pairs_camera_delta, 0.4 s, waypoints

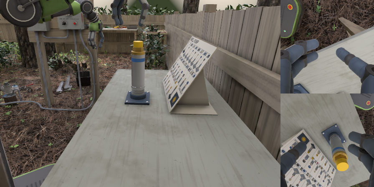R -36 -249 667, -5 93 37, -87 -22 44, 70, tips 0 -44 145, 12 43 146, -12 43 146. L -266 -295 1202, -1 93 37, 57 -30 76, 29, tips 0 24 145, 12 -23 147, -12 -23 146. Base. Camera 365, 1 -93 -37

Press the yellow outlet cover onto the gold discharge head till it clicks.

done
